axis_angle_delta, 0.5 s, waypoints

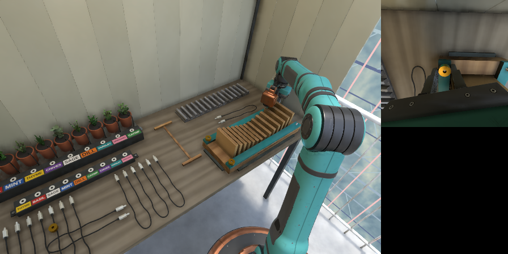R 677 -366 67, 0 0 -100, -88 -47 0, 31. Base. Camera -26 397 805, 66 -27 -70, -36 -93 3

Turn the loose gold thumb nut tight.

position: 0.0 0.0 0.0; rotation: 0.01 -0.01 -1.00 24.5; gripper: 0.0
base: 0.0 0.0 0.0
